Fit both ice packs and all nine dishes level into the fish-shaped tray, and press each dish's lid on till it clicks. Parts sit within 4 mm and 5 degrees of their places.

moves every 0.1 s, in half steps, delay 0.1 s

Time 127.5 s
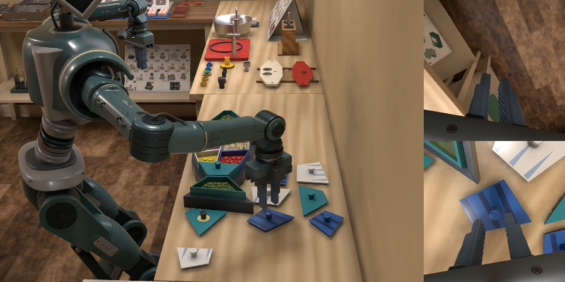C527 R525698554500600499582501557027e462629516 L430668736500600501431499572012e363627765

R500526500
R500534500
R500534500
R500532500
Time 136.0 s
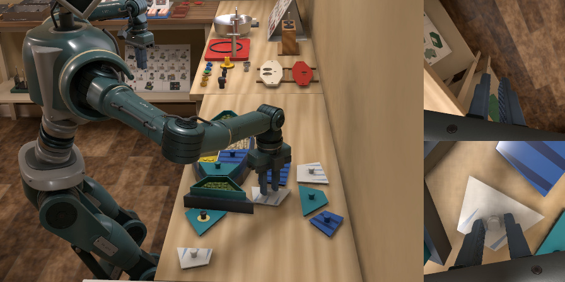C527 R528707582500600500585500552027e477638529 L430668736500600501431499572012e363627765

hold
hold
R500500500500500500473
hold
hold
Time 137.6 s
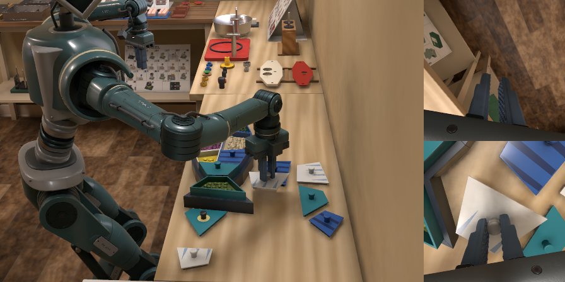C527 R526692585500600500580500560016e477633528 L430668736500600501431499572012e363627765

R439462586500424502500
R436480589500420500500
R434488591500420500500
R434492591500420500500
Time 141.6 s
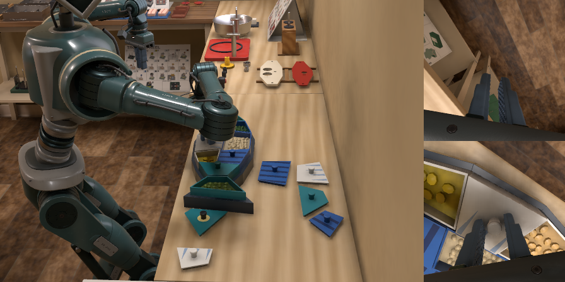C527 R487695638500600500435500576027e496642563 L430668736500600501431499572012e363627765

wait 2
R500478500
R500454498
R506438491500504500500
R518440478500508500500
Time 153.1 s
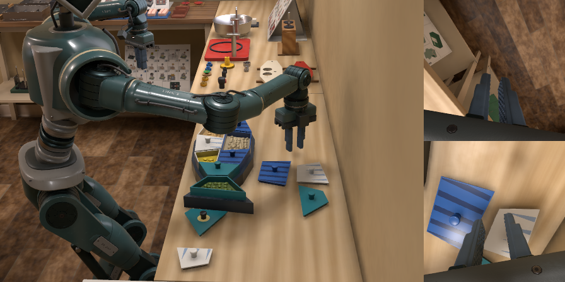C527 R554696617499600500595501533027e498639567 L430668736500600501431499572012e363626765

R537510460499534498500
R517506482500516498500
R505502495
hold
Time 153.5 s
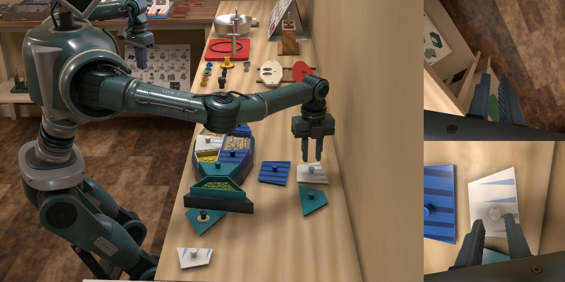C527 R560698609499600500599501511027e498640568 L430668736500600501431499572012e363626765

hold
R500512500
R500526500498500500500
R500534500
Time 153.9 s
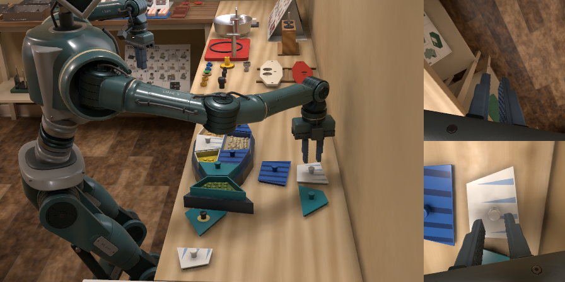C527 R561701609500600499599500511027e498641568 L430668736500600501431499572012e363626765

R500536500
R500532500
R500524502
R500514500
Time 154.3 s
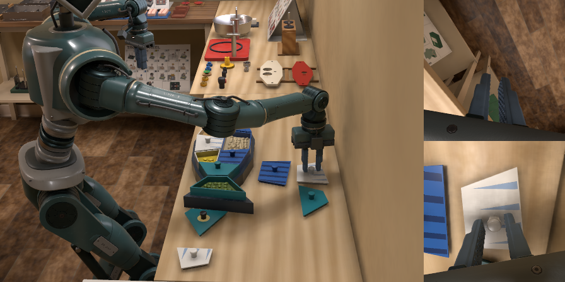C527 R561708609500600499599501511027e498643570 L430668736500600501431499572012e363626765

hold
hold
R500498500500500500473
hold
hold
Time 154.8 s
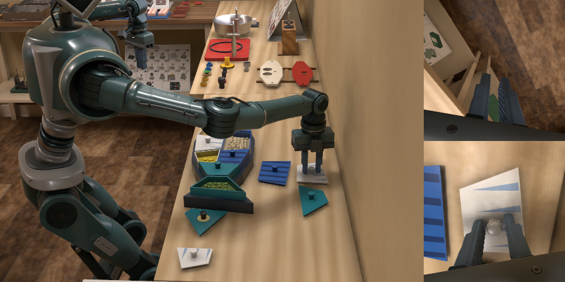C527 R561708609500600499599501511023e498644570 L430668736500600501431499572012e363626765

hold
hold
hold
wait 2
R497480503
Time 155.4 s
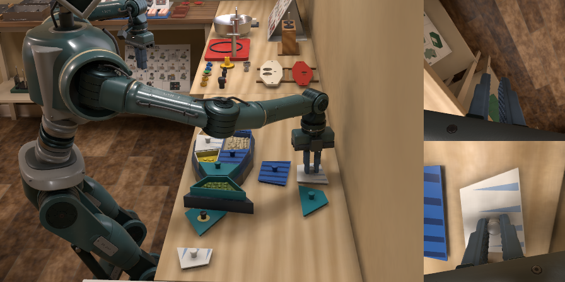C527 R561708609500600499599501511016e498643570 L430668736500600501431499572012e363626765

R487458509
R464438528500504500500
R439434546500506500500
R420444562500506500500
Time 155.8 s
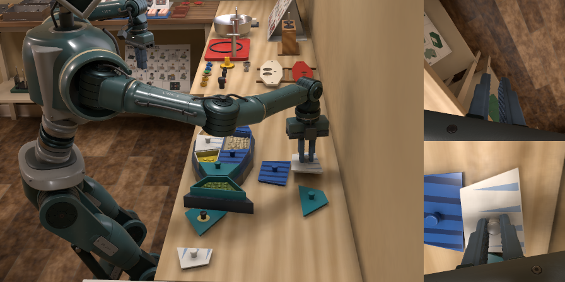C527 R553697615501600499600500509016e497640565 L430668736500600501431499572012e363626765

R406460571500506502500
R400468576501508502500
R400472576501508502500
R398476577500508502500
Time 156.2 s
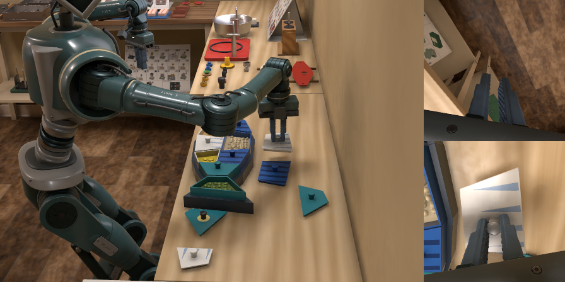C527 R533689630500600499600500504016e497639564 L430668736500600501431499572012e363626765

R398476579500508502500
R398474577500508502500
R398476577500508502500
R400482578500508500500
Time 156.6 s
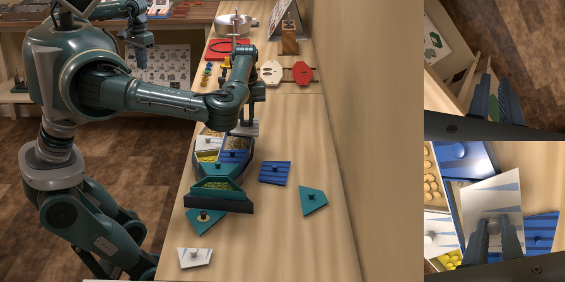C527 R511683647500600499600500498016e499639574 L430668736500600501431499572012e363626765

R403492575500508500500e505500563
R421514560500506500500e503494554
R441532545502504500500e498506539
R466540527e497516522
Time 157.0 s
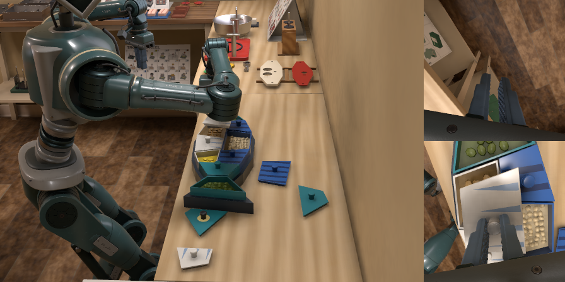C527 R494686660500600499600499493016e500640586 L430668736500600501431499572012e363626765

R485536511
R495522503
R500506500
hold
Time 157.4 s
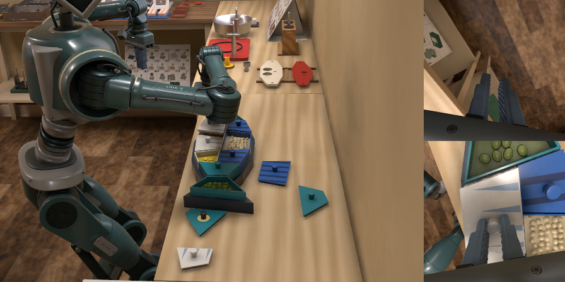C527 R492691661500600500600500493016e499642587 L430668736500600501431499572012e363626765

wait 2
R500500500
R502504500500502500500
R502510500
R500512500
R500512500
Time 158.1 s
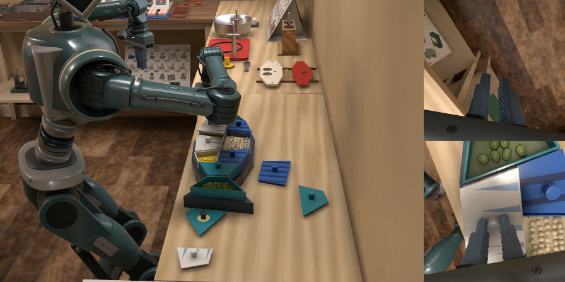C527 R492692662500600500600500492016e499643587 L430668736500600501431499572012e363626765

R500512500
R500512500
R500510500
R500510500
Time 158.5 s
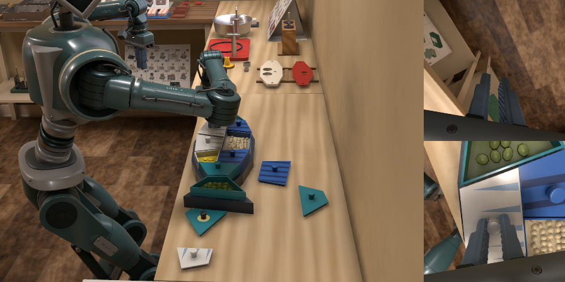C527 R492694662500600500600500492016e499644587 L430668736500600501431499572012e363626765

R500508500
R500512500
R500514500
R500518500
R500520500
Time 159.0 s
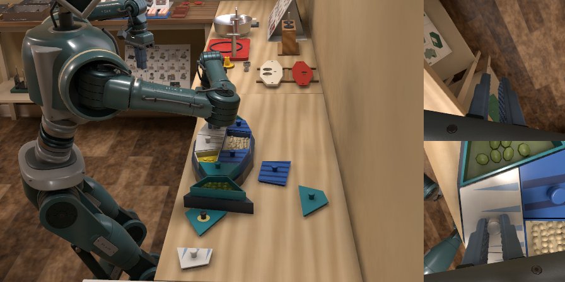C527 R492695662500600500600500492016e499644587 L430668736500600501431499572012e363626765

R502500500
hold
R500500500
hold
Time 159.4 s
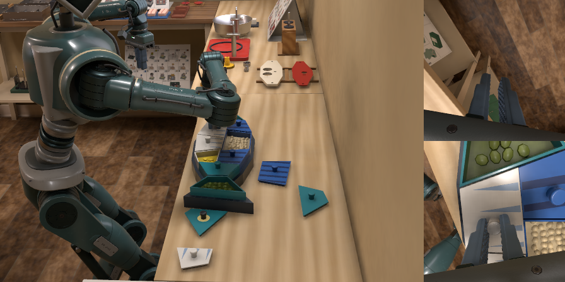C527 R492695662500600500600500492016e499644587 L430668736500600501431499572012e363627765

hold
hold
R500500500500500500511
hold
hold
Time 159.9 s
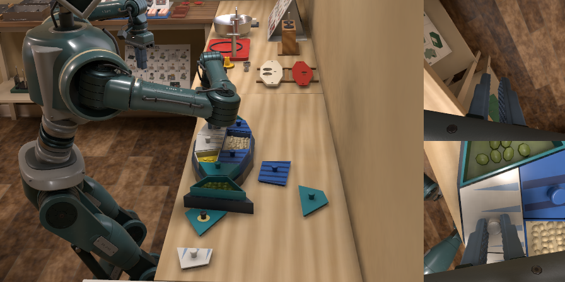C527 R492695662500600500600500492026e499644587 L430668736500600501431499572012e363626765

hold
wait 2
R500480500
R502462499
R512456486500494500500
